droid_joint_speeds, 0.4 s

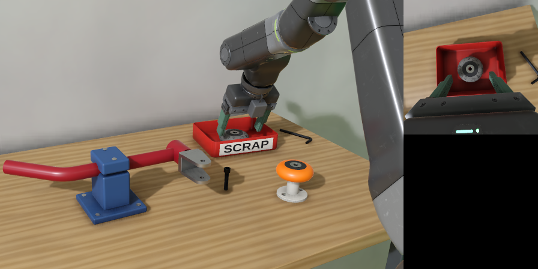R joints 3 44 70 -1 41 1, 725 -100 52, 43 -3 -90, -6 -100 0, 88. Torso joints 380. Base. Camera -215 488 476, 82 -43 -37, -45 -89 4

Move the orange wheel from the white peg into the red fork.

[0.01, -0.54, 0.64, 0.08, -0.10, -0.17, 0.13, 0.000, 0.000, 0.000, 0.000]
